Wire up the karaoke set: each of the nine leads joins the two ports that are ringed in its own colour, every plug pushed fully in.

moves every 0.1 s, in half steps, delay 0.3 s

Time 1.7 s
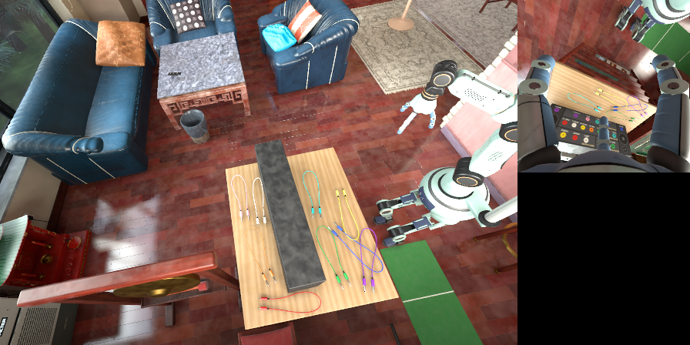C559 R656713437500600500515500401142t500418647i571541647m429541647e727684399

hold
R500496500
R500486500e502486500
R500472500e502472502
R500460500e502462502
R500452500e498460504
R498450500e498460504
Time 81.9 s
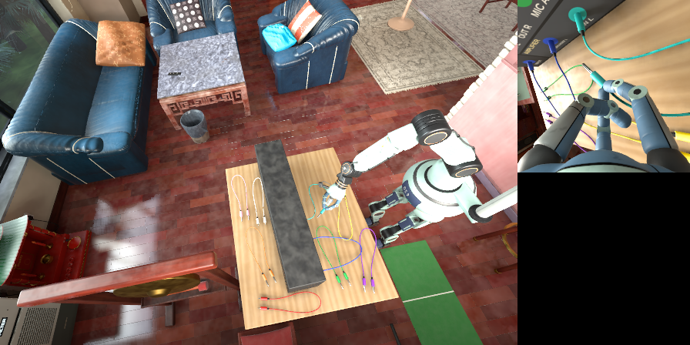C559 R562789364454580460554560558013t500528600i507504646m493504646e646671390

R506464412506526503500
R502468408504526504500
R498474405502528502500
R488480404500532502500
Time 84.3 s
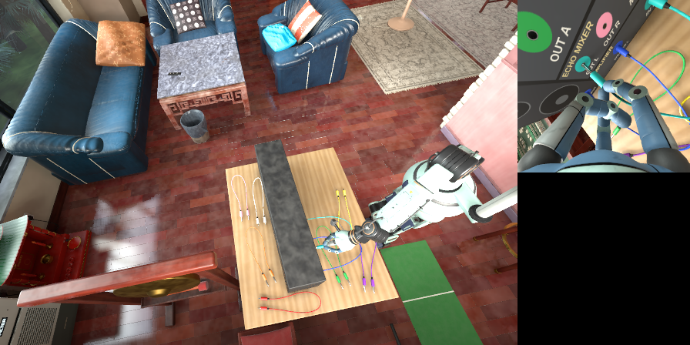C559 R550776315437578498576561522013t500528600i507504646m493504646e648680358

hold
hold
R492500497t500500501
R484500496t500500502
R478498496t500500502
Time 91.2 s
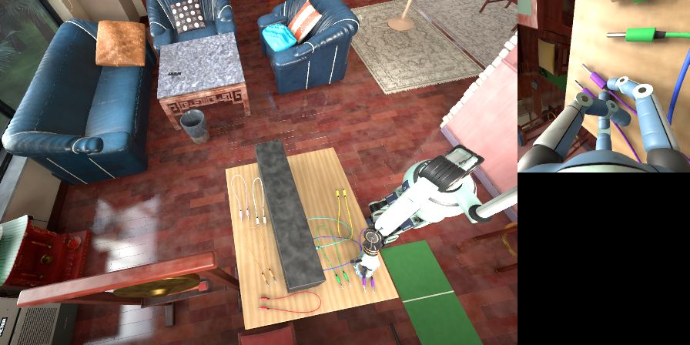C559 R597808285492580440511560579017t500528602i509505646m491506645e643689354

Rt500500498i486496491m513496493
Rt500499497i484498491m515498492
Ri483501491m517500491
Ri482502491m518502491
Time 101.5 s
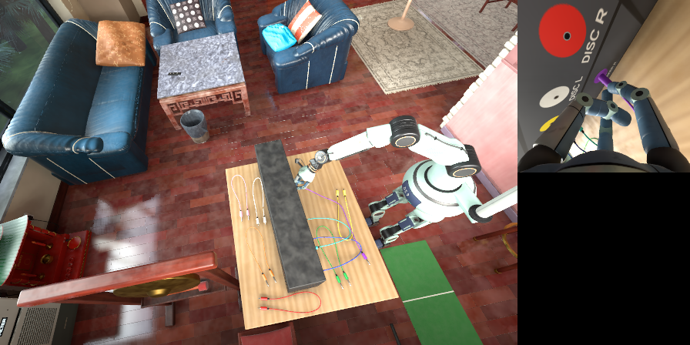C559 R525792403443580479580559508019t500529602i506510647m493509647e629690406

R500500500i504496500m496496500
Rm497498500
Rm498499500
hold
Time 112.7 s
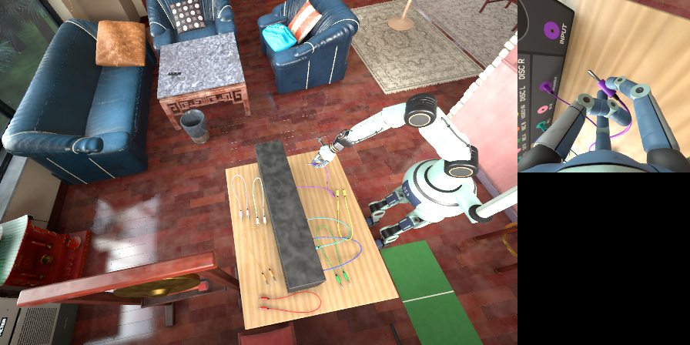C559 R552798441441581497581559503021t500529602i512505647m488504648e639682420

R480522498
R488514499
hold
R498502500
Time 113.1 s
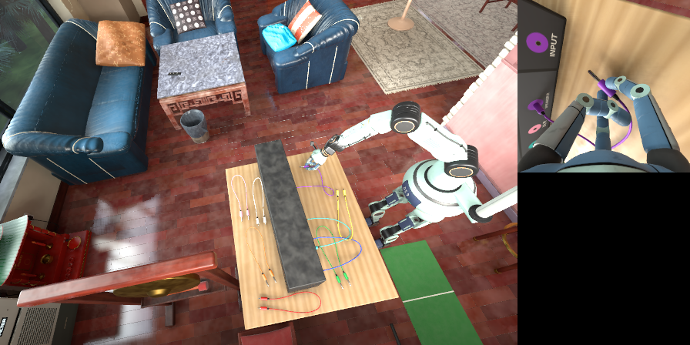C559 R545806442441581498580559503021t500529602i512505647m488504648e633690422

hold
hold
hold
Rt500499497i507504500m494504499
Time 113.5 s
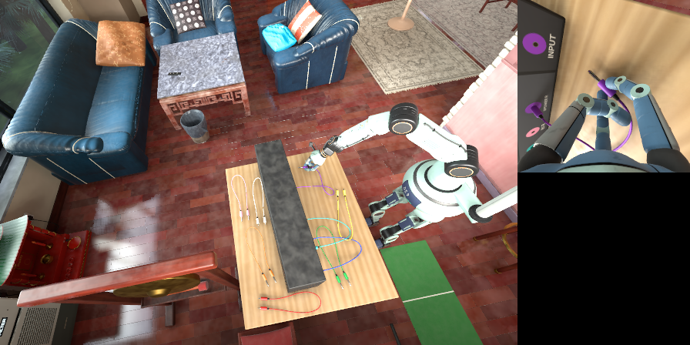C559 R544807442440580498580560503021t500529602i512505647m488504648e632691422

Rt500499498i506504499
Ri506503499m494504499
Ri504503500m494504501
Rt500500501i501502501m498502501
Ri500501500
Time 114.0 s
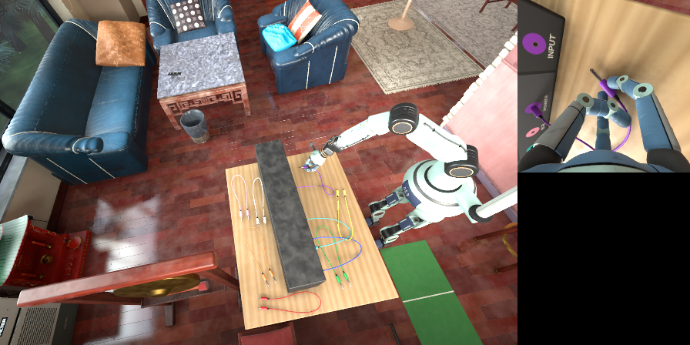C559 R544807442440580498580560503027t500528600i517508647m484507646e632691422

Rt500500502i499501500m501501500
hold
hold
hold
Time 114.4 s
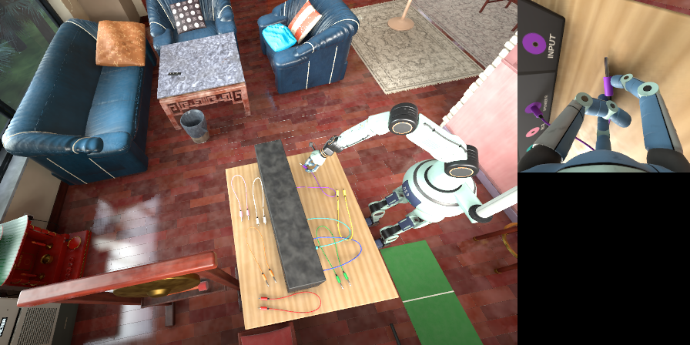C559 R544807442440580498580560503031t500528601i519510647m481510647e632691422

R502482496500510500500
R503464494500520500500
R503468494500524500500
R505482494500524498500
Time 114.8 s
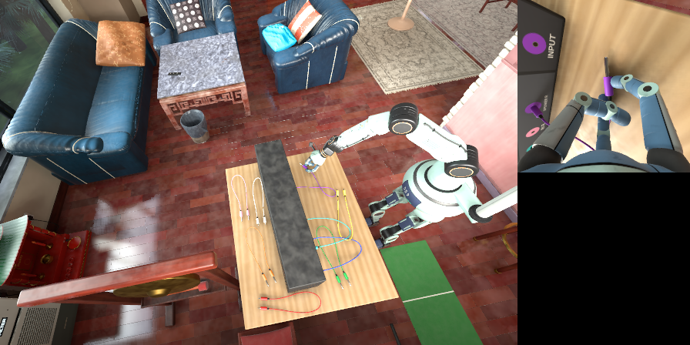C559 R544807442440580498580560502031t500528602i518510647m481510647e633690421

R505486494500524498500
R505488492500526498500
R507488493500526498500
R507488491500532498500
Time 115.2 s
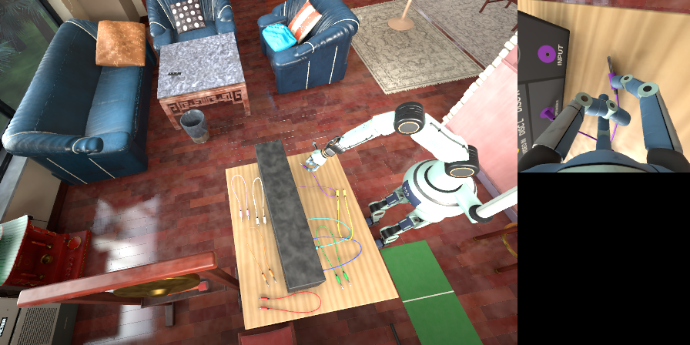C559 R545801441441581509580559487031t500528602i518510647m481510647e635685416

R509486487502542502500
R510486483502546504500
R514492481501544506500
R520504478502538502500
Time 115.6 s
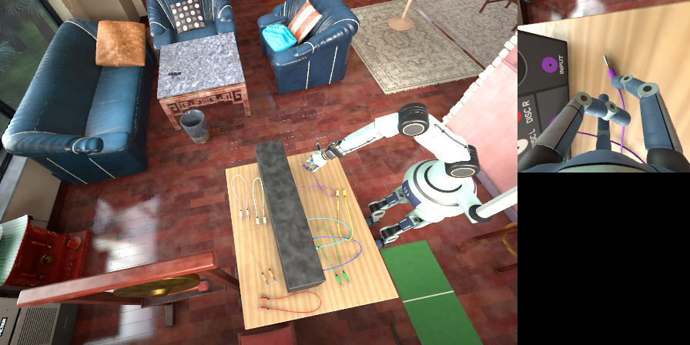C559 R546798440447582522575558468031t500528602i518510647m481510647e636682410

R516512482502526500500
R511518489502514498500
R505518494500506498500
R500510498
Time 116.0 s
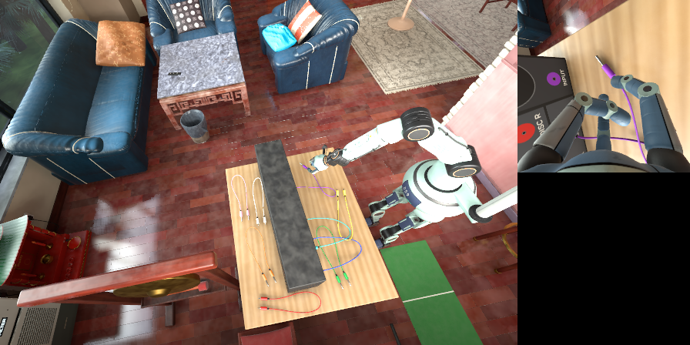C559 R550797436453580538561561449031t500528602i518510647m481510647e635682403

R500504500
hold
hold
Ri497498500m503499500
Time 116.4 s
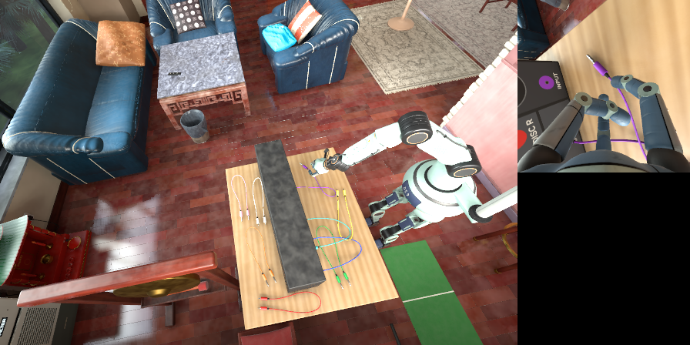C559 R551800435455580540559560446031t500528602i518510647m481510647e634684402

Ri495497500m505497500
hold
hold
hold
hold
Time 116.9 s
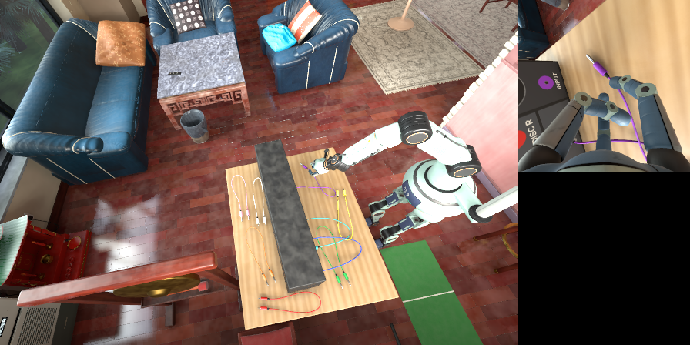C559 R551800435455580540559560446025t500528602i515508647m485508647e634684403

hold
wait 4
R488508517502508500500
R477516530502514500500
R479522524
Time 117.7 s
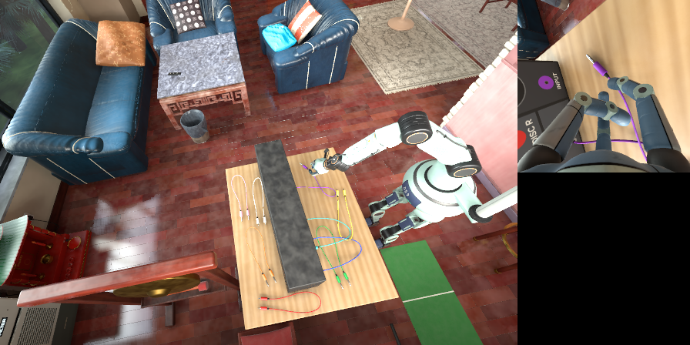C559 R551800435455580540559560446023t500528602i513507647m486508647e634684403

R489522511500502500500
R498520502
R500520500
R500514500
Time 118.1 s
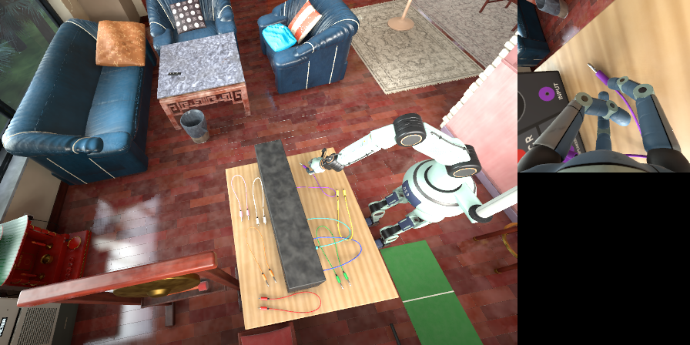C559 R547804440458580543556560443023t500528602i513507647m486508647e630690404

R500508500
hold
hold
hold
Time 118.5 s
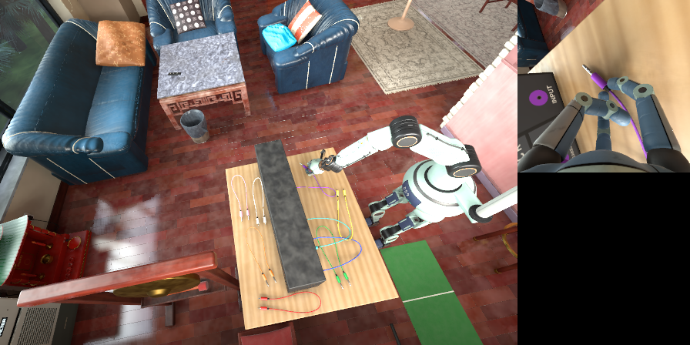C559 R547807440458580543556561443023t500528602i513507647m486508647e628692404

Ri490494496m510494496
hold
Ri491495496m510495496
Ri493497497m507497497
Ri489496495m511496495
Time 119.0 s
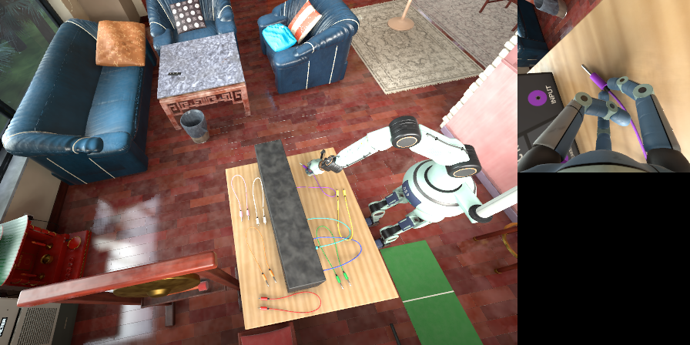C559 R547807440458580543556561443017t500528602i509505645m491505646e628692404

Ri488498495m513497494
Ri486499494m514498493
Rt500500497i484500492m517499491
Ri483501491m517501491
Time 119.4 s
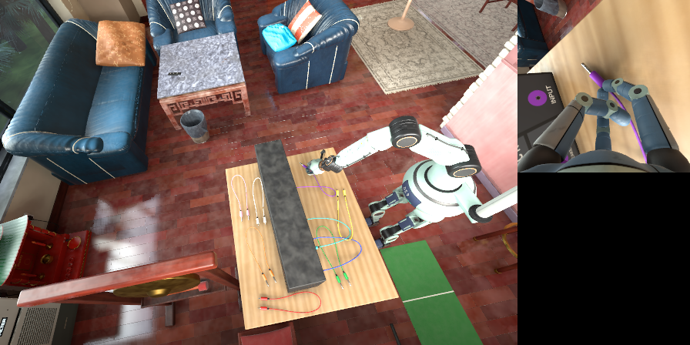C559 R547807440458580543556561443012t500528602i507502645m493501645e628692404

hold
hold
hold
R500488500
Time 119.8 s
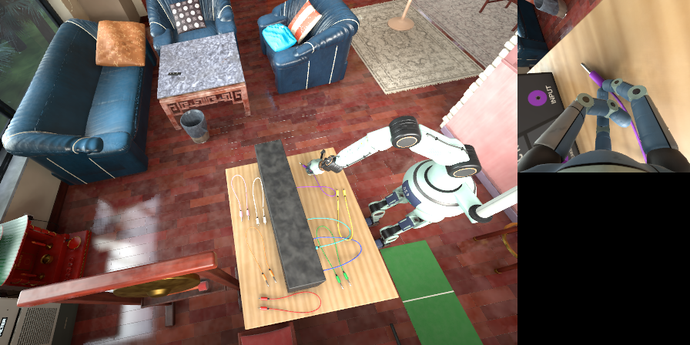C559 R547807440458580543556561443012t500528600i507503646m493503645e628692404

R500476500
R500468500
R500466500
R500472500
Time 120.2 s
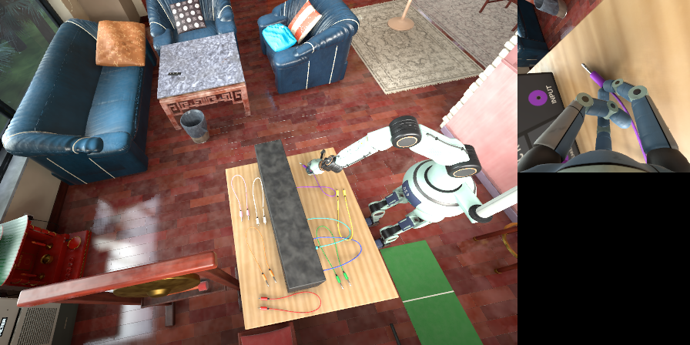C559 R547805440458580543556561443013t500528599i507504646m493504646e629690404

R500482500
R500492500
hold
hold
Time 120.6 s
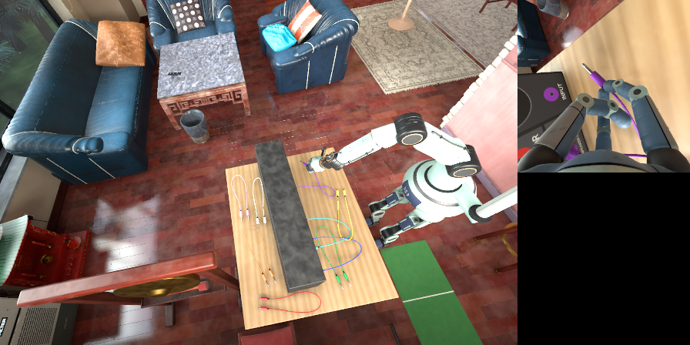C559 R547799440458580543556561443013t500528599i507504646m493504646e632686404

hold
R494480503500490502500
R485464506499476506500
R472468513497452506500
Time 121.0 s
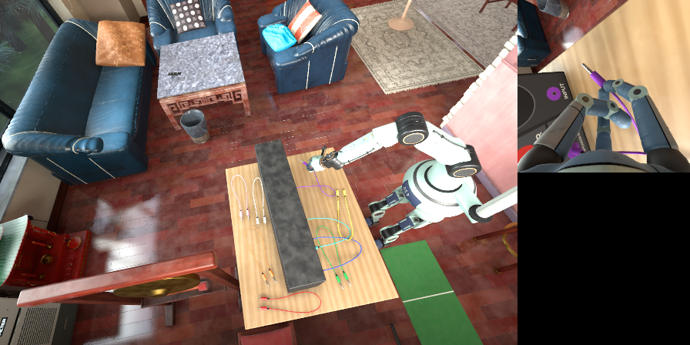C559 R547799440458580543556561443013t500528599i507504646m493504646e632686404

R464486516498428504500
R460498516498418504500
R460508512496418500500
R461510506498428498500
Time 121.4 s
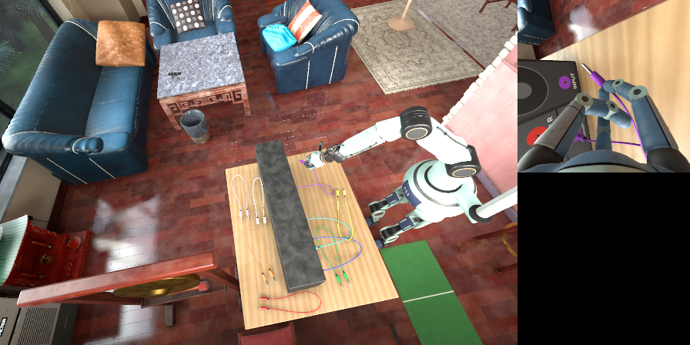C559 R541793441443578526570562465013t500528599i507504646m493504646e636683410

R469514505502444498500
R472512501502464502500
R476512497500480502500
R484510498500492502500
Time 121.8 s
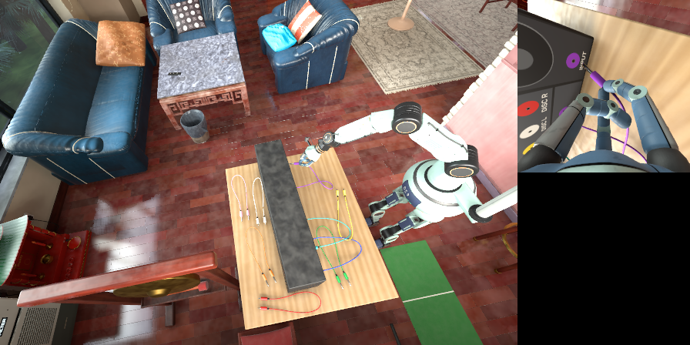C559 R533795442439579494579561505013t500528599i507504646m493504646e633690421

R492504499
R496500500
hold
hold
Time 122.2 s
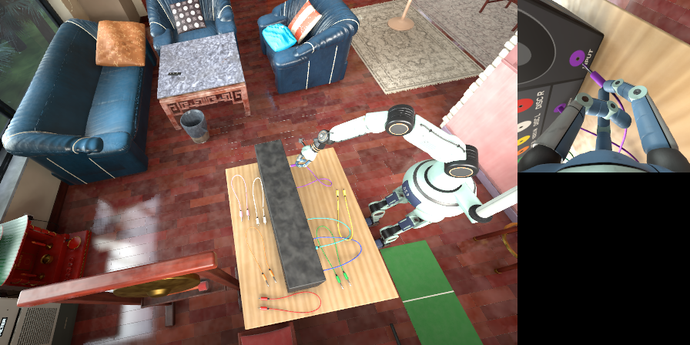C559 R530797441439578488577562512013t500528599i507504646m493504646e631695423

hold
R490502501500498500500
R482502500500496498500
R484502498
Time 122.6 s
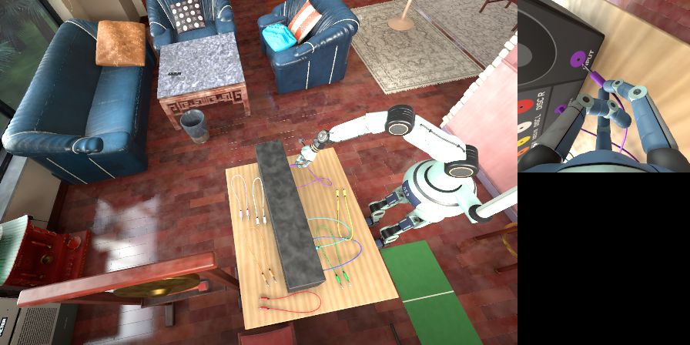C559 R529797441439578488577562512013t500528599i507504646m493504646e630695423

R488500497
R486498497
R484500496
R488500497
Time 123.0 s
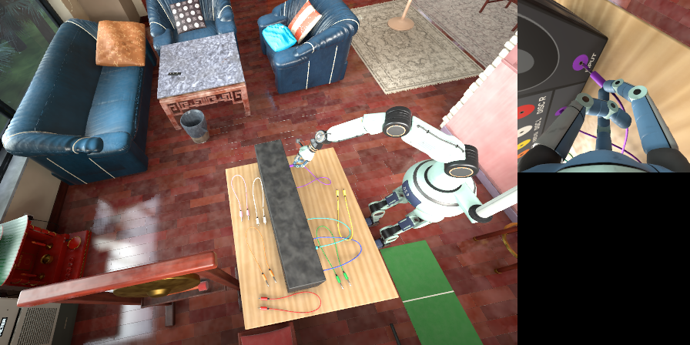C559 R526797441440579487578562513013t500528599i507504646m493504646e629698423

R494500499
R498500500
hold
hold
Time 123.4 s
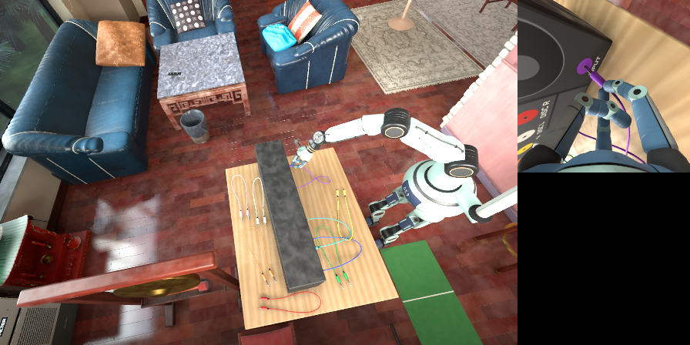C559 R524797441440579487578562513013t500528599i507504646m493504646e628699423

R492500497t500500502
R484500496
R476498495502498500500t500500502
R468496495i483495490m517495490
R467498492500500500500t500500501m517493490
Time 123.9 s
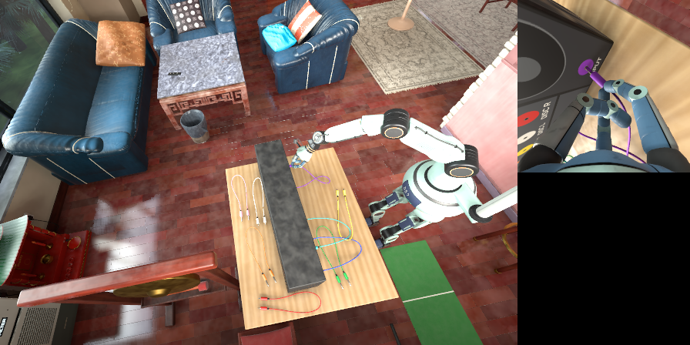C559 R523797441440579487578561513015t500528601i507507646m493506646e627700423

R467496492i483494490m517493490
R467498492
R475498493
hold
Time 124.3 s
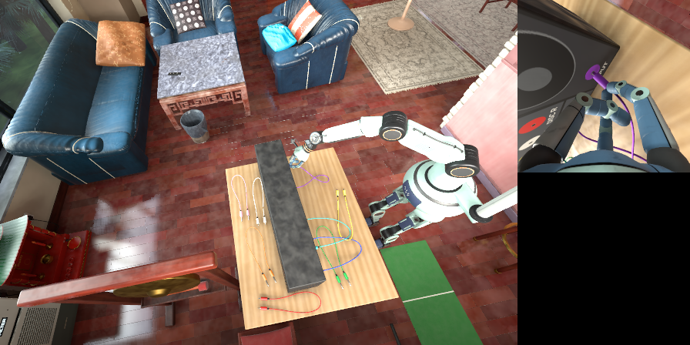C559 R518795440440579487578561514019t500528602i507510647m493510647e626704422

hold
Ri502501500m498501500
R484504496i504502500m496502500
Ri505501500m495501500
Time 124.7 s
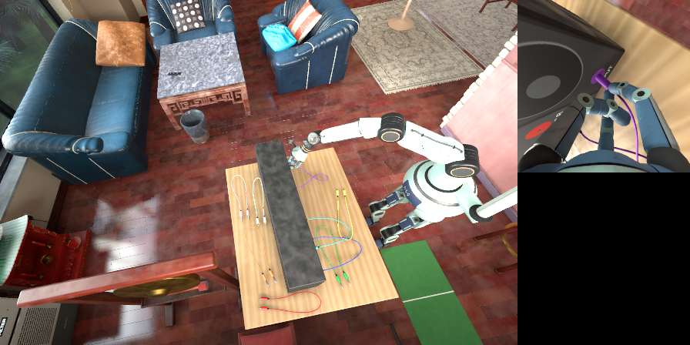C559 R517795439441580487578561514023t500528602i507514647m494514647e625705422

Rm496499500
Ri502496501m497497501
Ri501493502m500495501
hold
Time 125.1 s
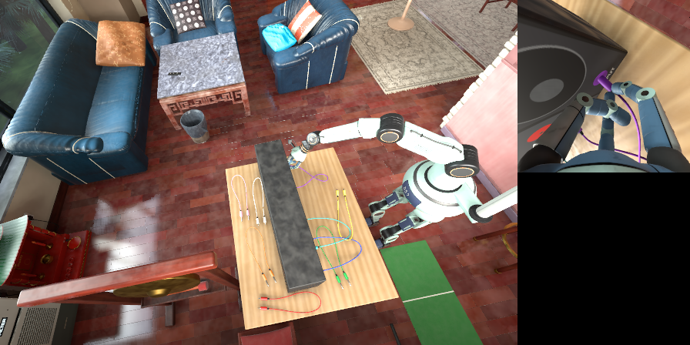C559 R515795439440579487578561514029t500528602i510517646m489516647e625706422

hold
Ri492503497m507503498
Ri488506495m511506497
Ri485508493m513508496
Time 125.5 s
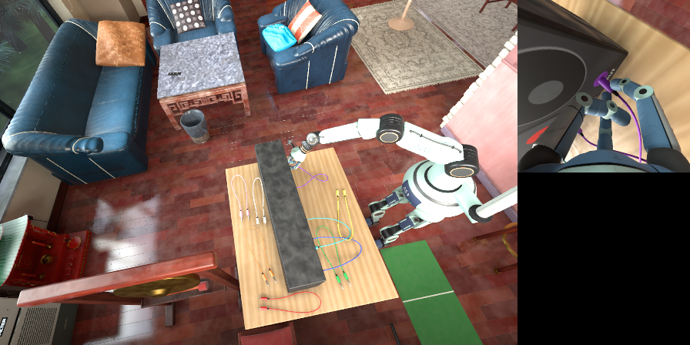C559 R514795439440579487578561514025t500528602i513511649m488512648e625706422

Ri482508491m515508494
R506502501i481506491m517506493
R526494503498500496500i479503490m518504492
R550482505497502492500
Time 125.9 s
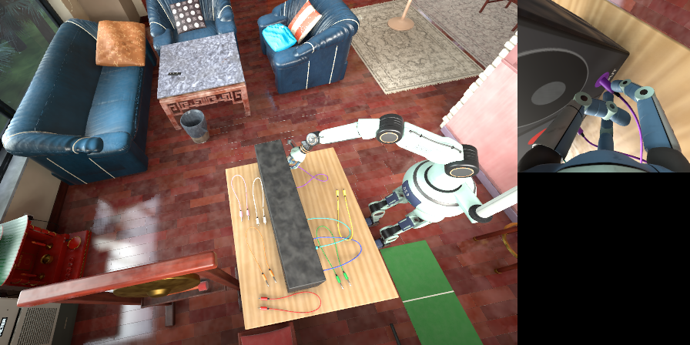C559 R514795439439579487577562514028t500528602i512516648m490516648e624706422

R574462506497502488500
R592446502498502484500i505492502m494492501
R597440496498500484500i507489502m493490501
R597438492498498486500i507489501m493490500
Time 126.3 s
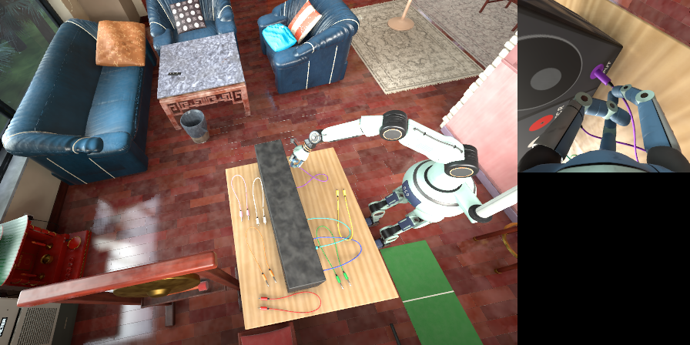C559 R524791440443581487580558513031t500528602i505521645m496520646e629697422

R596436488497500488500m495495500
R596434484497500490500i502497500m497497500
R594434482499498490500
R592434482499498490500i501499500
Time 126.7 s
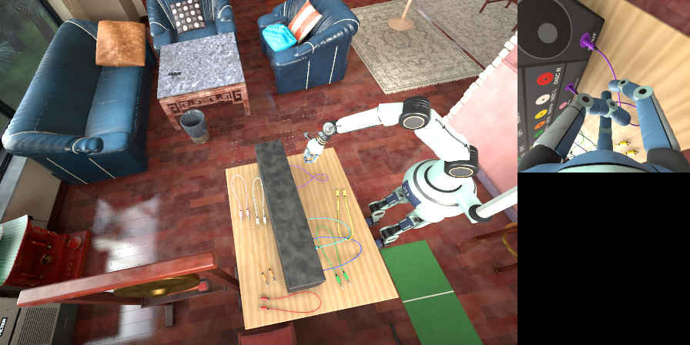C559 R545778438451586486585551511022t500528602i512509647m488509647e642677419

R593434480499498492500
R593432478501498494500
R591432476
R589432475502498498500
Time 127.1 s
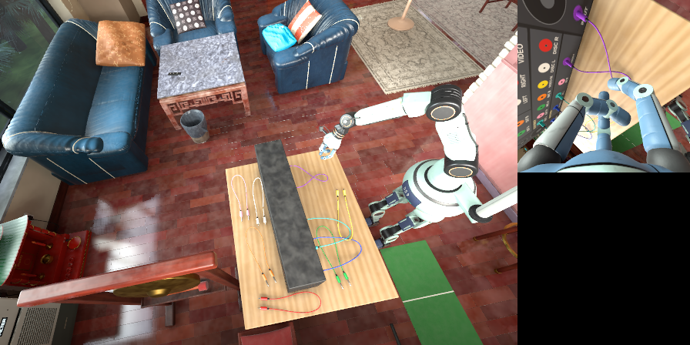C559 R566763434456588485588546512023t500528602i513508647m487508647e659662413

R587434475504496498500
R585434473504496500500
R583434473504498502500
R581436473504498504500
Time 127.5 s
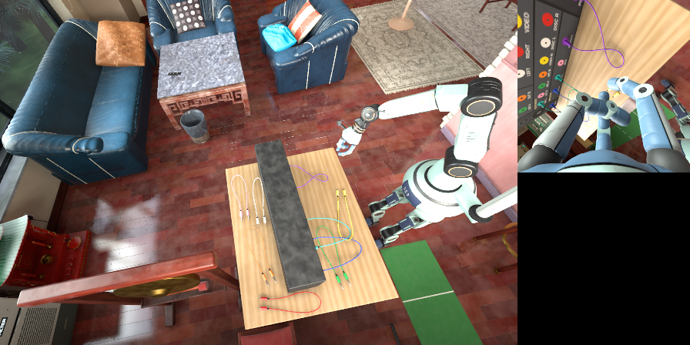C559 R585749428456589486588545514023t500528602i513508647m487508647e680651404

R567446477506498505500
R552458482506500505500
R536472488504500502500
R523482494502500502500
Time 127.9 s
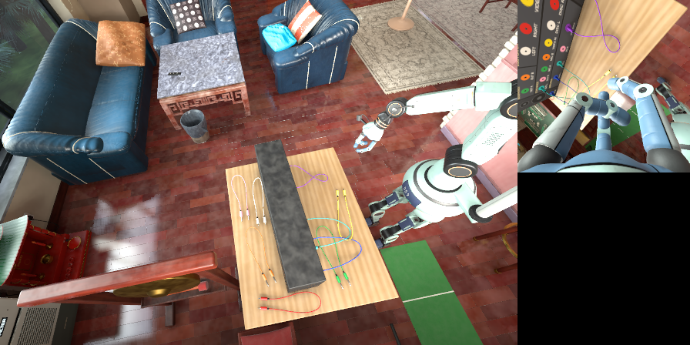C559 R602736422453588489586548517023t500528602i513508647m487508647e702647394

R510492497
R504496498
hold
hold
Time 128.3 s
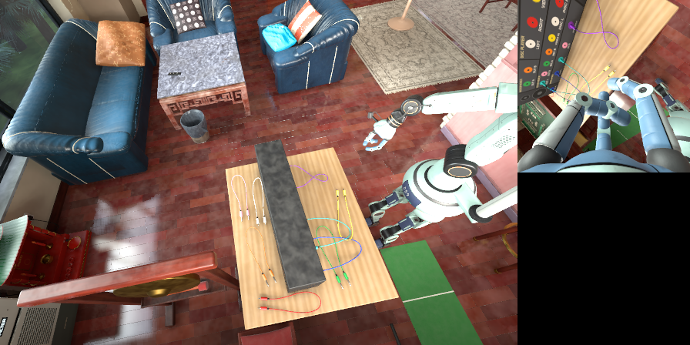C559 R608732420451587490585550517023t500528602i513508647m487508647e710647390

R500500500
hold
hold
B499499501
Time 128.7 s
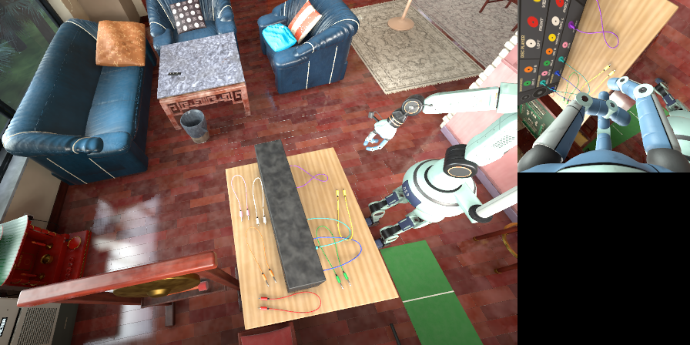C559 R608731420451587490585550517023t500528602i513508647m487508647e710647390

B499497502
B499495503
B499493504
B498491505
B498489506
B497487507
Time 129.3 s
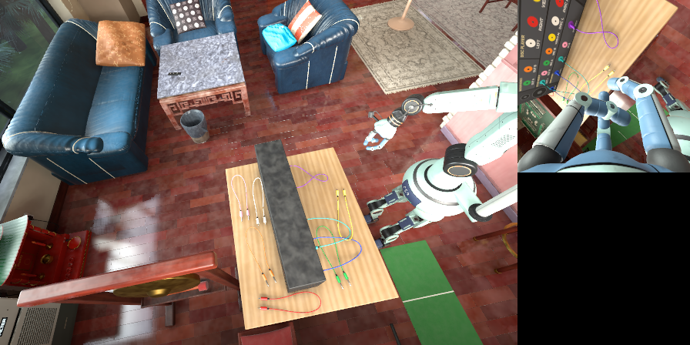C559 R608731421451587490585550518023t500528602i513508647m487508647e710647392

B497485509
B497483510
B497481511
B496479512
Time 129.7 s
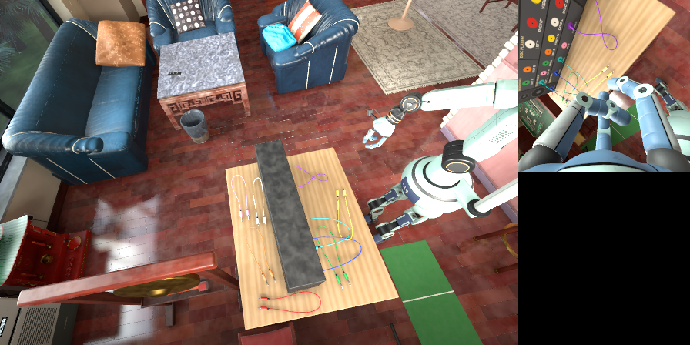C559 R607731425451587489584550520023t500528602i513508647m487508647e711647398

B495477513
B495476514
B495475515
B495473516
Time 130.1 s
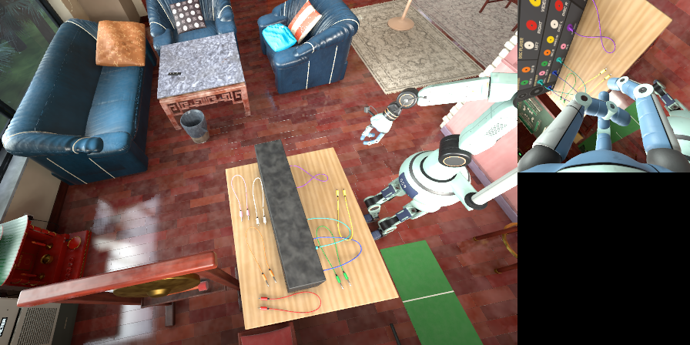C559 R606731431452587487584550523023t500528602i513508647m487508647e710647407

B495471517
B495470517
B494469518
B494468519
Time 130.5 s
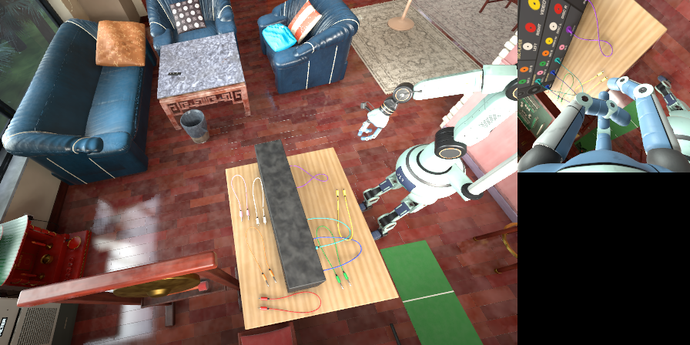C559 R604731438453587485582550527023t500528602i513508647m487508647e709647420

B494466520
B494465521
B493464521
B493463521
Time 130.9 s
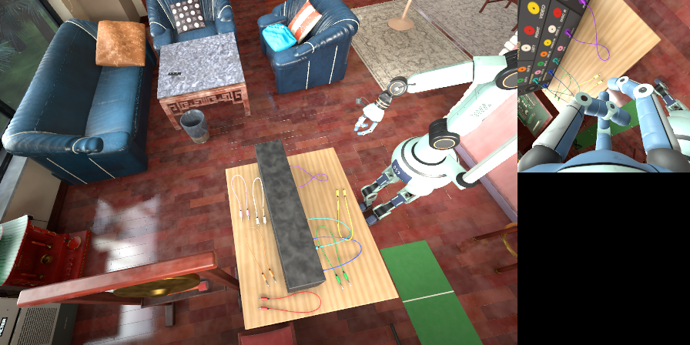C559 R602731446453587482581550532023t500528602i513508647m487508647e708647434

B493462522
B493462523
B493461523
B493460523
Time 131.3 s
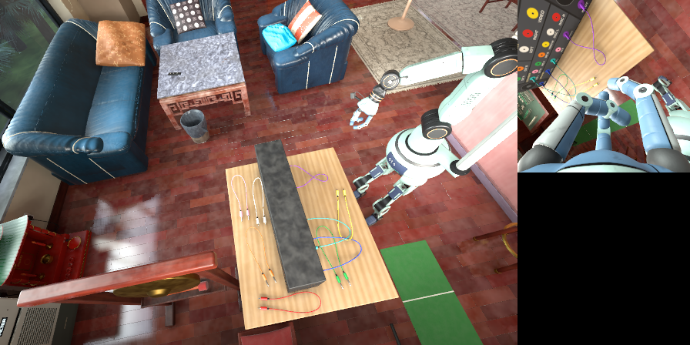C559 R598731456455587479578550537023t500528602i513508647m487508647e705647451

B493460523
B493460523
B492460523
B492460523
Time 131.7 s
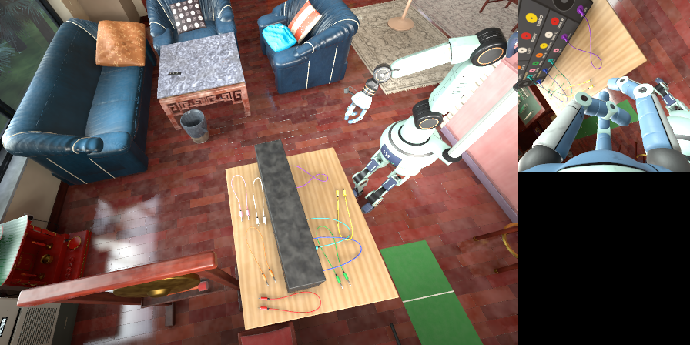C559 R593731466456587476575550543023t500528602i513508647m487508647e700647469

B493460523
B493460524
B493460524
B493460523
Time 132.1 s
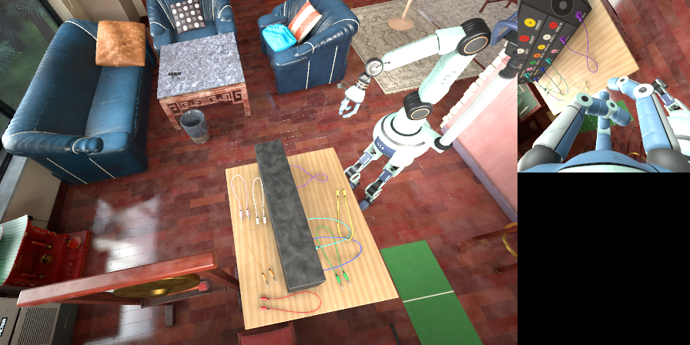C559 R588731476458587473572550548023t500528602i513508647m487508647e694647486

B493461522
B493462522
B493462522
B493463522
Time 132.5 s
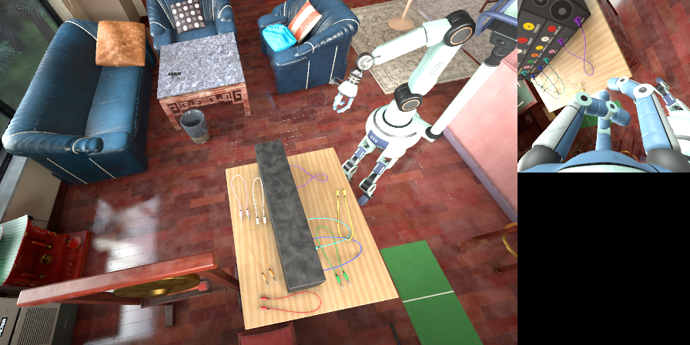C559 R582731486460587470569550553023t500528602i513508647m487508647e687647503

B493464521
B494465520
B494466520
B494467519
